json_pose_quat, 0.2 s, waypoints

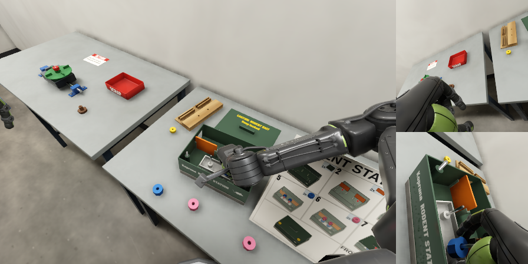R 396 -177 65, 2 -21 -98, 100 6 1, 40, tips 15 19 124, 23 74 126, 6 74 125, -10 40 66, -21 39 59. L 434 331 334, 0 1 -100, -94 34 0, 11, tips 15 -29 124, 15 -65 126, 6 -44 74, -10 -40 66, -21 -39 59. Base. Camera 99 -14 628, 64 -13 -76, -20 -98 0
{"right": {"position": [0.396, -0.177, 0.065], "rotation": [0.078, 0.681, 0.725, -0.068], "gripper": 0.040, "thumb": [0.015, 0.019, 0.124], "index": [0.023, 0.074, 0.126], "middle": [0.006, 0.074, 0.125], "ring": [-0.010, 0.040, 0.066], "little": [-0.021, 0.039, 0.059]}, "left": {"position": [0.434, 0.331, 0.334], "rotation": [0.003, -0.575, 0.818, 0.001], "gripper": 0.011, "thumb": [0.015, -0.029, 0.124], "index": [0.015, -0.065, 0.126], "middle": [0.006, -0.044, 0.074], "ring": [-0.010, -0.040, 0.066], "little": [-0.021, -0.039, 0.059]}, "base": [0.000, 0.000, 0.000]}

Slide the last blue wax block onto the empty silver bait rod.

{"right": {"position": [0.396, -0.177, 0.076], "ring": [-0.010, 0.041, 0.066]}, "left": {"gripper": 0.010, "thumb": [0.015, -0.028, 0.124], "middle": [0.006, -0.043, 0.074], "little": [-0.021, -0.039, 0.058]}}
